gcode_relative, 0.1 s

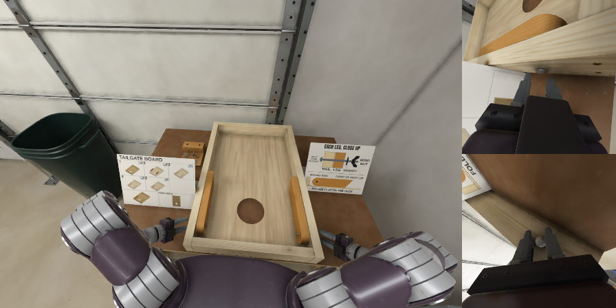R 343 -399 59, 59 56 -58, -70 0 -71, 27. L 339 274 59, 58 -56 -59, -71 0 -70, 33. Base. Camera 21 7 930, 68 7 -73, 9 -100 0

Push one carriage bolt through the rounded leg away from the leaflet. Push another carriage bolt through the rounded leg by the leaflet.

T1 G91 G1 X0.0 Y0.0 Z0.0 A0.0 B0.0 C0.0 S0.0
T2 G91 G1 X0.0 Y0.0 Z0.0 A0.0 B0.0 C0.0 S0.0
